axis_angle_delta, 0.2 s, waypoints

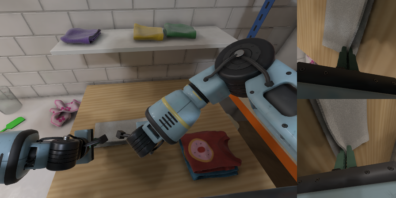R 459 -26 868, 58 -9 -81, 81 4 58, 4. L 443 192 868, 58 -8 -81, -81 -2 -58, 3. Base. Head -6 45. Camera 151 -8 1393, 71 -7 -70, -10 -100 0

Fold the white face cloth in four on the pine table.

right position: -0.3 0.0 -0.4; rotation: 0.70 0.05 0.71 0.5; gripper: 0.6
left position: -0.2 0.0 -0.5; rotation: -0.16 -0.98 0.13 0.1; gripper: 0.1
base: 0.0 0.0 0.0
